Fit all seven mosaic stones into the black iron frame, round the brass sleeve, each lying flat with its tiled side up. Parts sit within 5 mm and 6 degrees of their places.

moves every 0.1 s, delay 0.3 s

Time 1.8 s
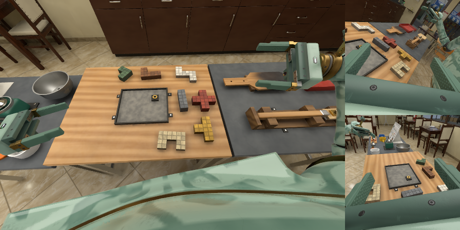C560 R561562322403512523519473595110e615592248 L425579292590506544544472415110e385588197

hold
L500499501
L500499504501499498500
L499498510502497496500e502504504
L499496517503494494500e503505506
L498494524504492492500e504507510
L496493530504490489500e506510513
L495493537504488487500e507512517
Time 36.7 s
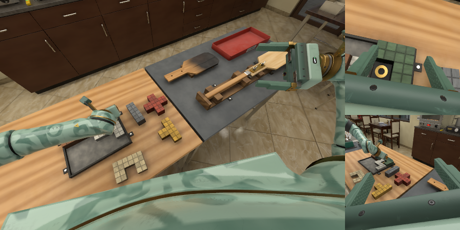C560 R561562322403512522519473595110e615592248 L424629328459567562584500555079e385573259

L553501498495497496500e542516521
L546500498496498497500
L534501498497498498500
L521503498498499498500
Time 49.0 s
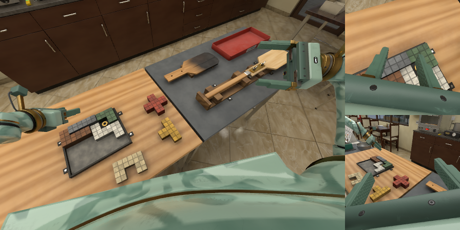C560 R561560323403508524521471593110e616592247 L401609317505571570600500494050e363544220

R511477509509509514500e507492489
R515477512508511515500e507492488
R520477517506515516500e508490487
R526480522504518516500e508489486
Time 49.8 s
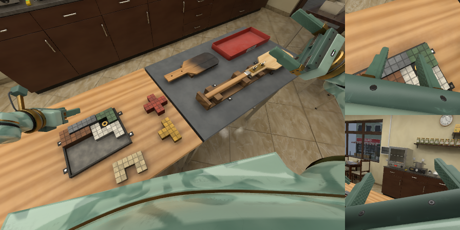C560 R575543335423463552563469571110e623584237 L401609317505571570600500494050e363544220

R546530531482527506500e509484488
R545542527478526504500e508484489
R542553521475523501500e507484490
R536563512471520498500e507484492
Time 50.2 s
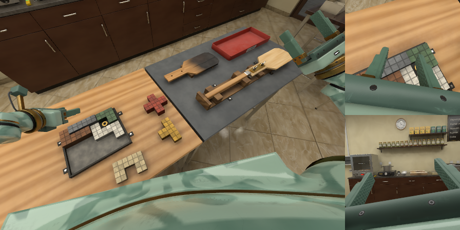C560 R591547346450463578586486549110e626579233 L401608317505571570600500494050e363544220

R530567503469516496500e507485493
R524568494468512495500e507484494
R516567485468507495500e506485496
R511563478470504495500e505486497
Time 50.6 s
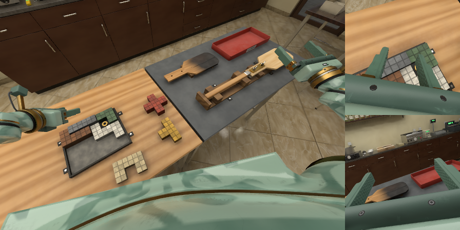C560 R608571354479498598598499521110e629572229 L401609317505571570600500494050e363544220

R506557474472501495500e504488498
R502549472474499496500e504489499
R500541472477498497500e504489500
R499531475481497498500e503492500
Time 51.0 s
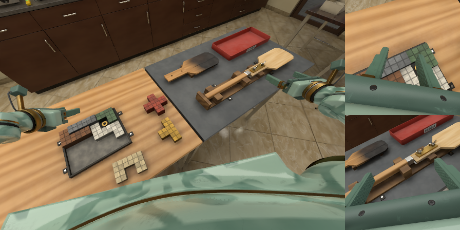C560 R614598347489541590599499512110e631566227 L401608317505571570600500494050e363544220

R498523479485497498500e503492501
R498516484489498499500e502495501
R498508490494498500500e501497501
R499503496497499500500
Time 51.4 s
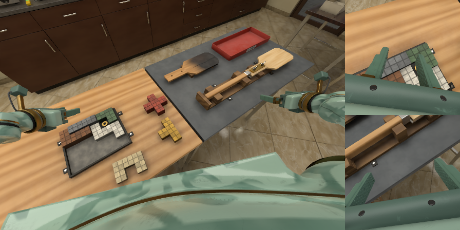C560 R614616335488569571599499517110e633561226 L401608317505571570600500494050e363544220

hold
hold
hold
B500501501
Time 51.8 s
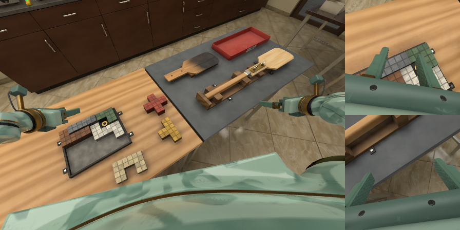C560 R613618332488573567598500518110e633560226 L401608317505571570600500494050e363544220

B498505503
B495510507
B493516511
B491522515
B488527518
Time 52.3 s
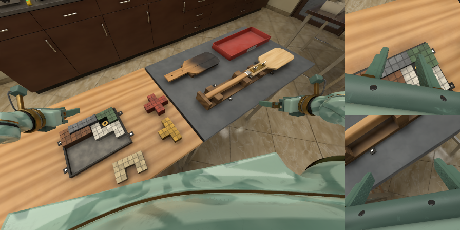C560 R613618332488573567598500518110e632560226 L401608317504571570600500494050e362544219

B486531521
B484535524
B482539527
B481541529
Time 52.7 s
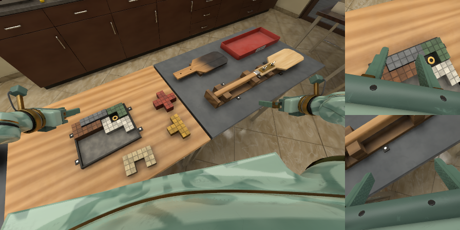C560 R613618332488573567598500518110e632560226 L401608317504571570600500494050e362544218

B479544531
B479546532
B479546532
B478546532
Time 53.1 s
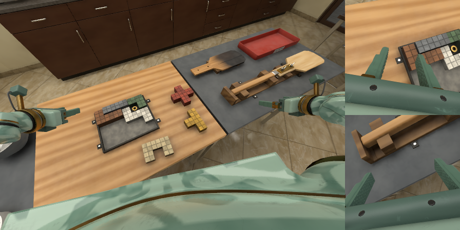C560 R613618332488573567598500518110e631560226 L401608317504571570600500494050e361544217

B479545531
R501500499 B480544530
B481542529
B481540528
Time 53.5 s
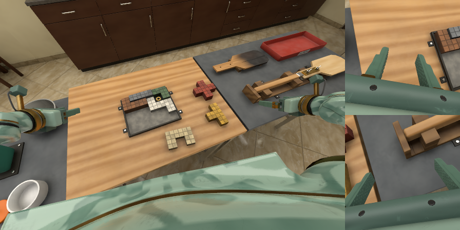C560 R614618332488573567598500518110e631560226 L401608317505571570600500494050e361544217

B483536525
B486532522
B488527519
B490522515
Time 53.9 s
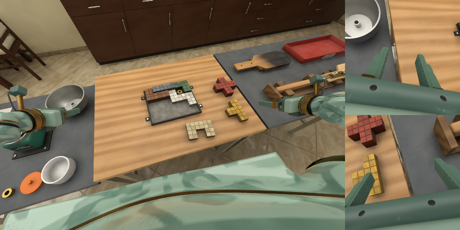C560 R614618332488573567598500518110e633560226 L401608317505571570600500494050e364544220

B492517511
B495511508
B498505504
hold
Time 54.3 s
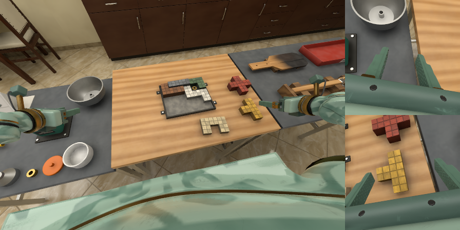C560 R614618332488573567598500518110e633560226 L401608317505571570600500494050e363544219

hold
hold
hold
hold
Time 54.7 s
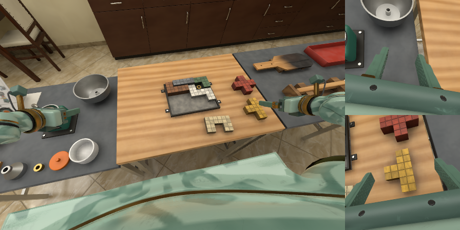C560 R614618332488573567598500518110e633560226 L401608317505571570600500494050e363544220

hold
R500505499500500500460
R499510497500500500460
R499517496500500500465
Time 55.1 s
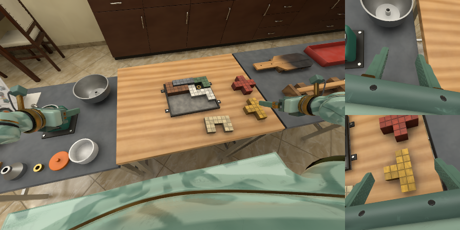C560 R614618332488573567598500518110e633560226 L401608317505571570600500494050e363544220

R500524496
R500529497
R500531498
R499530499
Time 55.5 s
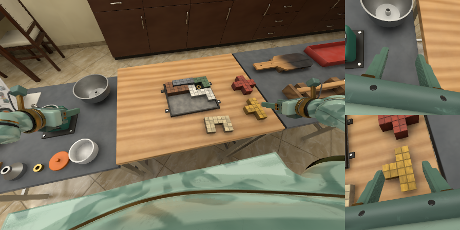C560 R613622332488573567598500518060e633562226 L401608317505571570600500494050e363544220

R499527499e499506509
R500520500e501501509
R501513500e502498507
Re501499504
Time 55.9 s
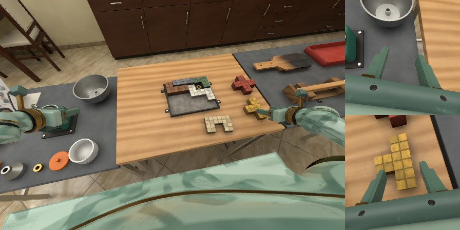C560 R613635331488573567598500518060e631566228 L401608317505571570600500494050e363544220

R500502499
hold
R500499500500500500465
R500499500
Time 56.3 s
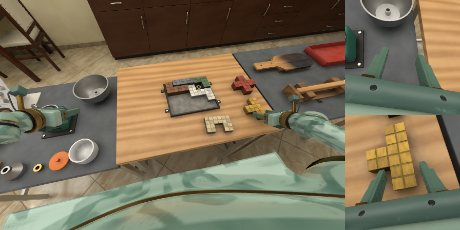C560 R613641331488573567598500518060e632566231 L401608317505571570600500494050e363544220

hold
hold
hold
hold
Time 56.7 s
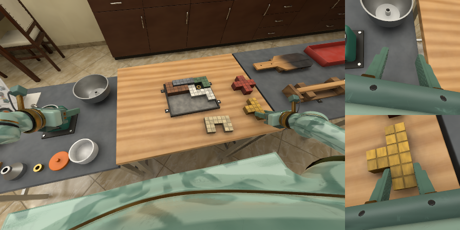C560 R613641331488573567598500518040e632566231 L401608317505571570600500494050e363544220

R500492500
R500483500
R499472501
R499466500
R500469499
R500477500
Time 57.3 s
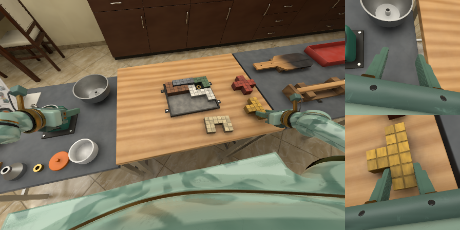C560 R613638330488574566598500518040e632564231 L401608317504571570600500494050e363544220

R500486501
hold
hold
hold
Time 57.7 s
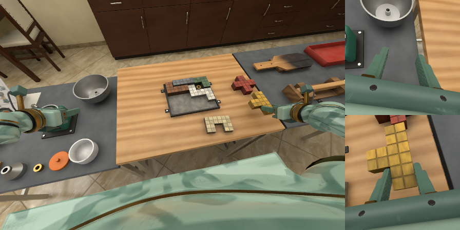C560 R613626331488574566598500518040e634557229 L401608317505571570600500494050e363544220

B495500500
B483498500
R500498498502500501500 B469497500
B462496500
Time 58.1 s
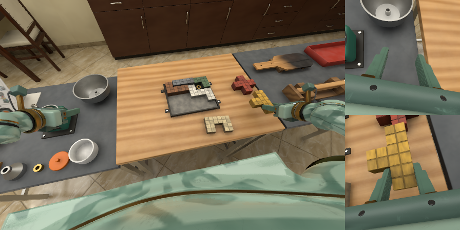C560 R613626331488574566598500518040e634557229 L401608317505571570600500494050e363544220

B467497499
B481498499
hold
hold
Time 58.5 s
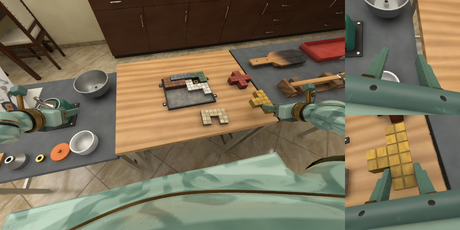C559 R613625331487573567598500518040e634558230 L401608318504571571600500494050e363544222

hold
hold
hold
hold
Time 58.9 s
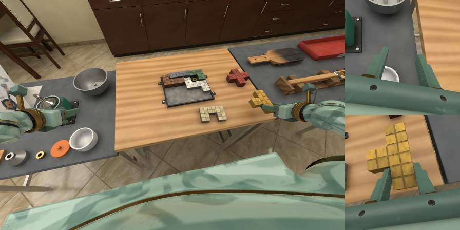C560 R613626330487573567598500518040e635557228 L401608317505571570600500494050e363544219

hold
hold
hold
R498499500500501500500
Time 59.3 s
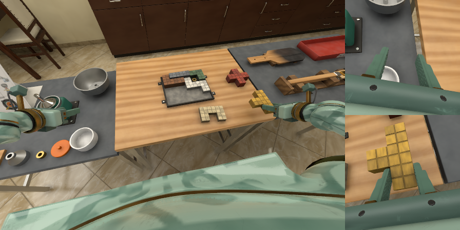C560 R613626331487573567598500518040e634557228 L401608317504571570600500494050e363544220

R494499502500503500500
R484499505500509500500
R474499509501515501500
R463499514501521501500e477554515
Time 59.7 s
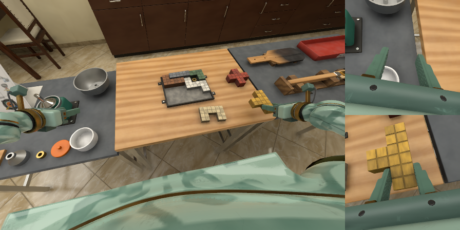C560 R613626331488574567599500517040e634558229 L401608317504571570600500494050e363544220

R455500517501525501500e465565528
R450499520502528500500e450572538
R448498520502528501500e432571544
R447497520501528501500e416564545
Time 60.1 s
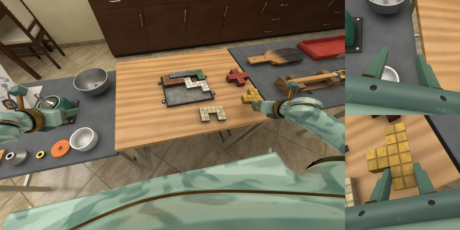C560 R601627336506574567600500492040e628573232 L401608317504571570600500494050e363544220

R446498519501528501500e404550544
R447498518501528500500e402531541
R447499516501529500500e405514539
R447500515500529500500
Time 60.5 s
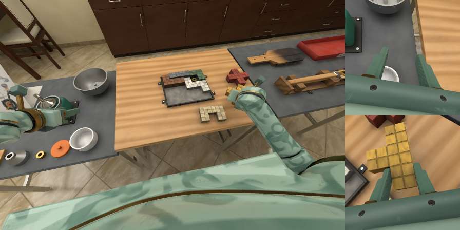C560 R579627344533574559587500451040e601603249 L401608317504571570600500494050e363544220

R446500515500528500500
R447500515500527500500
R450500514501526500500
R457499511501522500500
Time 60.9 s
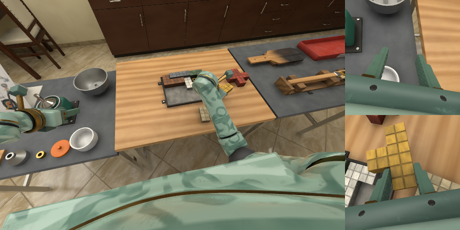C560 R554627353558573536553500415040e551609271 L401608317504571570600500494050e363544220

R467499507501516500500
R480503504501509501500
R491507502500504500500
R499511500
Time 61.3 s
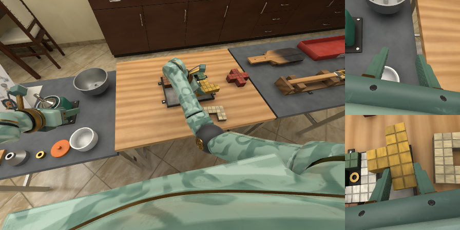C560 R536627358566573515523500403040e528595283 L401608317504571570600500494050e364544220

R500512499
R501508499
hold
hold
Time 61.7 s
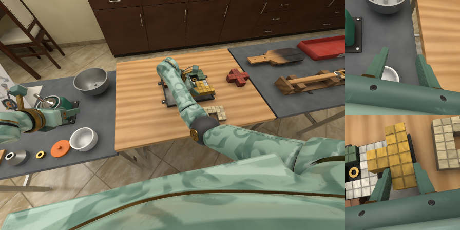C560 R533631358567574513519500402040e527592286 L401608317505571570600500494050e363544220

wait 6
R501499499
R501501498
R500503498
R500503499
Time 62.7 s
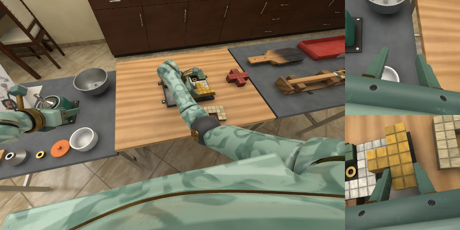C560 R534632358566574513519500402040e528593286 L401608317505571570600500494050e363544220

R500503500
R500503500
R500503500
R500503499
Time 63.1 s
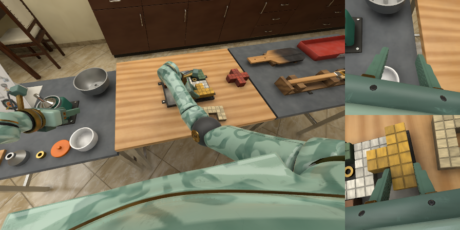C560 R534634358567574513519499402040e528593285 L401608317505571570600500494050e363544220

R500504499
R500504499
R500503500
R500503500
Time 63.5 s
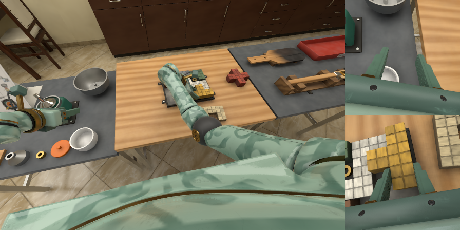C560 R534637358567574513519500402040e529593286 L401608317505571570600500494050e363544220

R500503499
R500503499
R500504499
R500502500
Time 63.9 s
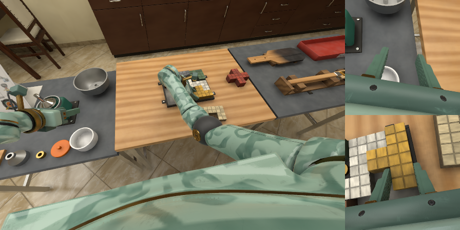C560 R534639358567574513519500402040e529593286 L401608317505571570600500494050e363544220

R500499500
hold
hold
R500499499
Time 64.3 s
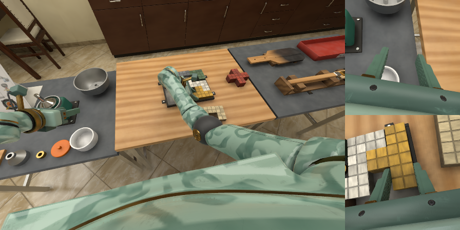C560 R534640358567573513519500402040e529593287 L401608317505571570600500494050e363544220

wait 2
R500499499500500500510
R501498499
R501493499499500500500
R502486498
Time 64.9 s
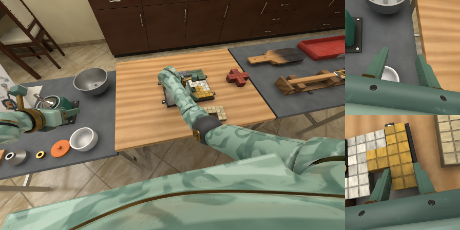C560 R534639358567573513519500402050e529593286 L401608317505571570600500494050e363544220

R507478493500501500500
R512476487500502500500
R509484490500502500500e505508493
R504494496e509503502
